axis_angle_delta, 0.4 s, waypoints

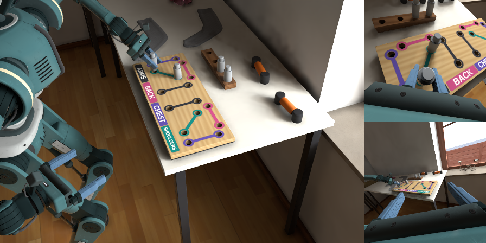R 285 -390 255, 71 70 -10, 69 -72 -5, 110. L 435 300 70, 65 -26 -72, -36 -93 1, 31. Base. Camera 542 -1016 983, -1 72 -69, 100 -4 -6

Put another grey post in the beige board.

right position: 0.0 0.0 0.0
left position: 0.0 0.0 -1.8; rotation: 1.00 -0.04 0.01 0.4; gripper: 0.0
base: 0.0 0.0 0.0
